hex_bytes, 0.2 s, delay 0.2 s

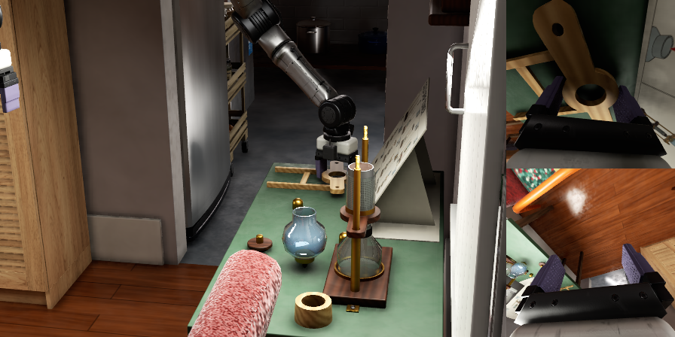R -531 466 1598, 0 100 0, -90 0 45, 94. L 197 820 2047, 1 100 0, 82 0 -57, 79. Base. Camera 845, -1 36 93, 100 3 0

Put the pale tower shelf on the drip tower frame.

8008008008008008000007FF80179E8008008004B6800800800
